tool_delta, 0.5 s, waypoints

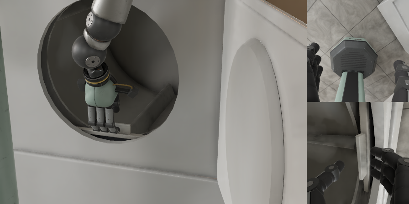R -108 475 1185, 15 87 48, -26 50 -83, 47, tips 0 -34 145, 23 31 147, 0 31 147, -23 31 147. L -515 159 995, 0 100 0, 88 0 47, 126, tips 0 76 145, 23 -74 147, 0 -74 147, -23 -74 147. Camera 950, 0 34 94, 100 0 0

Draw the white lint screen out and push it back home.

R498507519500500500480t500510500i500489500m500489500r500489500 L500500500500500500500
